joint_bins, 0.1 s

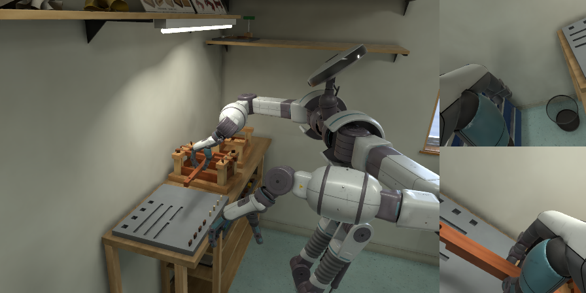R joints 97 52 -88 129 42 -93 95, 616 -171 205, 5 -2 -100, 94 -34 6, 16, tips 21 39 153, 30 76 154, 6 76 154. L joints 105 104 -88 131 72 -58 32, 479 496 266, 0 0 -100, -100 0 0, 119, tips 22 14 152, 30 -130 154, 6 -130 154. Torso joints 528. Base. Camera 563 1358 920, -2 -93 -37, -100 2 2

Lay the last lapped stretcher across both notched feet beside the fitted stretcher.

128 140 129 133 128 133 123 3 128 128 128 128 128 128 128 128 128 128 128 128 128 128 128 128 255 128 128 128 128 128 128 128 128 128 128 128 128 128
